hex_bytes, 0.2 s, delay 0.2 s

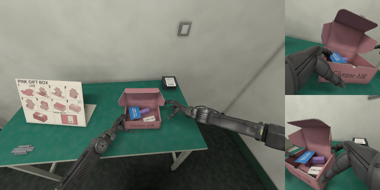R 146 539 403, -75 66 5, -9 -18 98, 81, tips 13 -10 103, 21 89 104, 5 90 105, -8 34 55, -17 33 50. L -84 597 352, 82 46 33, 26 21 -94, 81, tips 13 11 103, 20 -89 104, 6 -90 105, -8 -34 56, -18 -32 50. Base. Camera 682, 0 71 70, 100 0 0

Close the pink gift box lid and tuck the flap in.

8008007F68008008000008008008008008008008008008008008008008008008008008008008008008000008008008008008008007E880E800800800800800800800800800800
